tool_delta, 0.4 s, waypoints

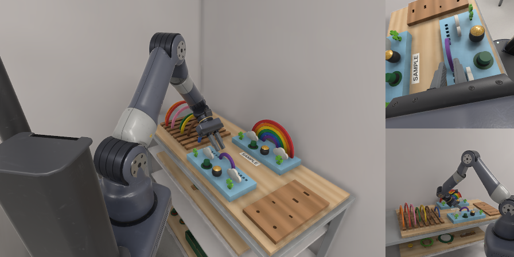R 108 539 797, 43 66 -62, -82 0 -57, 18. Base. Camera 640, -1 49 87, 100 1 0

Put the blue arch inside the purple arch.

R489500461524500479504 B500500500
